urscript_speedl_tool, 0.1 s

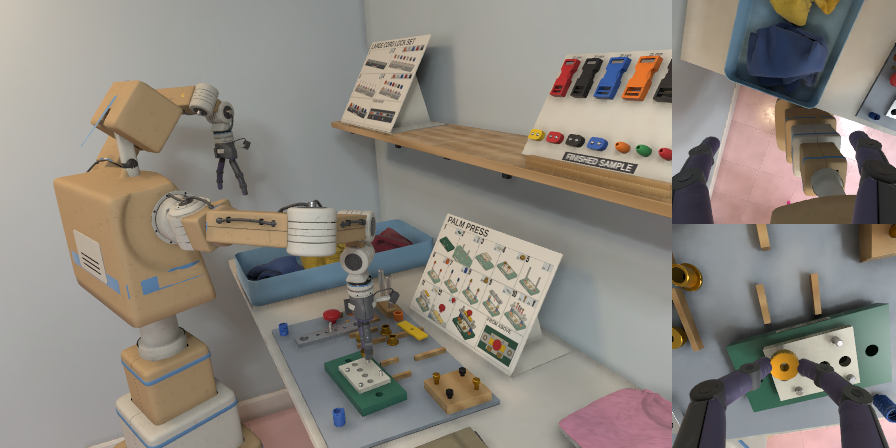R 4 662 1084, 0 100 0, 11 0 -99, 22, tips 0 -19 145, 0 20 146. L -368 365 1617, 0 100 0, 67 0 -74, 126, tips 0 75 146, 0 -74 147. Base. Camera 1497, -3 30 95, 99 10 0

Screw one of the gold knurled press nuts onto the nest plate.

speedl(in_tool([0.001, 0.001, 0.018, 0.00, 0.00, 0.00]), a=5) # right
rq_move(240) # right
set_thumb([0.000, 0.000, 0.000]) # right
set_index([0.000, 0.000, 0.000]) # right
speedl(in_tool([0.000, 0.000, 0.000, 0.00, 0.00, 0.00]), a=5) # left
rq_move(0) # left
set_thumb([0.000, 0.000, 0.000]) # left
set_index([0.000, 0.000, 0.000]) # left
set_base([0.000, 0.000, 0.00])
